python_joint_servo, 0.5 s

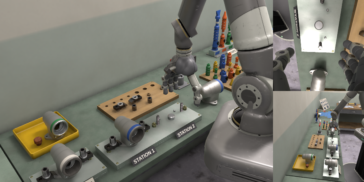R joints 21 18 -21 130 0 40 -35, 360 -253 937, -2 1 -100, 91 -42 -2, 124, tips 0 -77 176, 30 71 178, 0 70 178, -30 71 178. Torso joints 777. Camera 28 748 1567, 42 -76 -50, -89 -46 -5
arm.servo_j([0.367, 0.314, -0.363, 2.269, 0.007, 0.705, -0.617])
arm.gripper.move(0.124)
arm.move_thumb(0.000, -0.077, 0.176)
arm.move_index(0.030, 0.071, 0.178)
arm.move_middle(0.000, 0.070, 0.178)
arm.move_ring(-0.030, 0.071, 0.178)
torso.move(0.777)

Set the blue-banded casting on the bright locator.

arm.servo_j([0.613, 0.395, -0.392, 2.122, 0.032, 0.782, -0.885])
arm.gripper.move(0.096)
arm.move_thumb(0.000, -0.063, 0.176)
arm.move_index(0.030, 0.053, 0.178)
arm.move_middle(0.000, 0.055, 0.178)
arm.move_ring(-0.030, 0.053, 0.178)
